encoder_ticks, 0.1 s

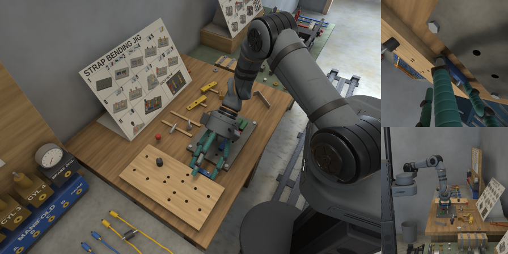R joints -67 111 66 102 33 66 -97, 426 114 32, 17 75 -64, -14 -62 -77, 82. Torso joints 863. Base. Camera 298 487 741, 25 -58 -77, -93 -37 -2
1288,3317,2804,3212,2426,2803,949,82,863,0,0,2048

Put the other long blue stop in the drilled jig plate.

1288,3317,2794,3218,2422,2807,952,72,864,0,0,2048
